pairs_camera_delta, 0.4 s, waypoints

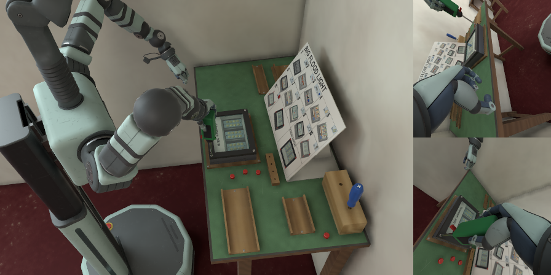R -2 -51 1160, 23 61 75, 21 -79 57, 35, tips 10 11 104, 18 58 105, 3 59 105, -11 61 102. L -104 -238 1526, 27 55 79, -59 -55 59, 20, tips 14 -17 90, 14 -62 91, 5 -37 62, -8 -34 56. Base. Camera 1869, -8 -63 -77

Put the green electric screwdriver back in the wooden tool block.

R: position x=-1 y=+3 z=-3 rotation rx=-1.4 ry=-9.3 rz=-11.4 grip=-16 thumb thumb_x=+16 thumb_y=+57 thumb_z=-35 index index_x=-1 index_y=-31 index_z=-15 middle middle_x=+0 middle_y=-19 middle_z=-8 ring ring_x=+0 ring_y=-7 ring_z=-2 | L: position x=+0 y=+0 z=+0 thumb thumb_x=+0 thumb_y=+0 thumb_z=+0 index index_x=+0 index_y=+0 index_z=+0 middle middle_x=+0 middle_y=+0 middle_z=+0 ring ring_x=+0 ring_y=+0 ring_z=+0 | base forward=+0 left=+0 turn_left=+0.0
